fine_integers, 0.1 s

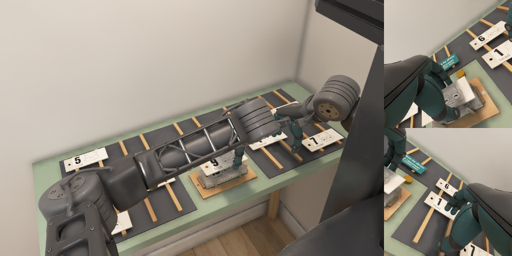R 516 -206 892, 2 0 -100, 99 12 2, 61, tips 15 9 125, 24 85 126, 7 85 125, -10 40 66. L 515 -42 887, 1 3 -100, -99 -17 -2, 47, tips 16 -15 125, 24 -77 126, 6 -78 126, -10 -41 62. Base. Camera -22 193 1469, 75 -20 -63, -31 -95 -6
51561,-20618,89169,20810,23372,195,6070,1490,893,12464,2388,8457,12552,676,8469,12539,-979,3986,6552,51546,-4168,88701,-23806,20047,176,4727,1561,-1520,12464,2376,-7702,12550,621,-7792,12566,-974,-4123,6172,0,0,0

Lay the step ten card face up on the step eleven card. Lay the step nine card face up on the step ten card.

51555,-20610,89170,20810,23373,196,6142,1503,904,12466,2387,8477,12552,674,8488,12542,-981,4035,6506,51546,-4116,88151,-23806,20047,173,3236,1594,-1909,12444,2358,-7583,12531,619,-7601,12537,-972,-4074,6202,0,4,0
